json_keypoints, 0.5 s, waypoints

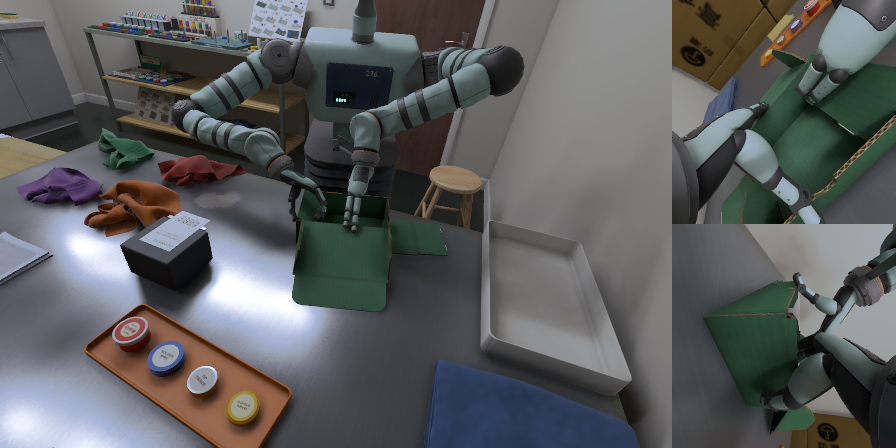R 494 -99 52, 64 15 -75, 0 98 19, 45, tips 13 10 104, 17 72 106, 4 63 105. L 463 9 55, -5 0 -100, -100 7 5, 81, tips 13 32 89, 23 -123 79, 4 -132 82. Base. Camera 1133 -25 509, -80 -1 -59, -6 100 7
{"right": {"points": [417.3, -116.6, 142.0, 494.3, -130.9, 45.5, 494.5, -67.1, 58.1], "thumb": [12.8, 9.7, 104.4], "index": [17.3, 71.7, 105.6], "middle": [3.8, 62.9, 105.0]}, "left": {"points": [469.7, 9.3, 174.6, 413.4, 12.6, 57.4, 513.6, 5.4, 52.2], "thumb": [13.4, 31.7, 88.7], "index": [23.0, -122.7, 78.6], "middle": [3.6, -132.0, 82.0]}, "base": [0.0, 0.0, 0.000]}

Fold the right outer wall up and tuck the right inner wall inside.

{"right": {"points": [413.9, -112.0, 124.3, 496.5, -132.2, 35.3, 497.0, -77.6, 40.2], "thumb": [12.8, 17.7, 104.4], "index": [17.3, 67.7, 105.6], "middle": [3.9, 62.2, 105.0]}, "left": {"points": [473.6, 10.0, 163.5, 410.7, 14.7, 49.8, 510.0, 7.2, 38.7], "thumb": [12.9, 31.6, 88.9], "index": [23.1, -111.5, 90.4], "middle": [5.8, -119.6, 95.6]}, "base": [0.0, 0.2, 0.001]}
